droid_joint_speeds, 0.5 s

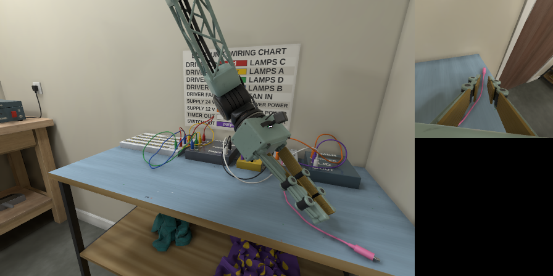R joints 36 58 90 -73 56 -39, 599 -736 894, -39 -70 -60, -88 48 1, 23. Torso joints 145. Camera 185 -648 1155, 89 36 -29, 38 -92 0

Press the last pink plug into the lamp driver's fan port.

[0.11, 0.03, -0.03, -0.11, -0.06, 0.00, 0.87, 0.000]
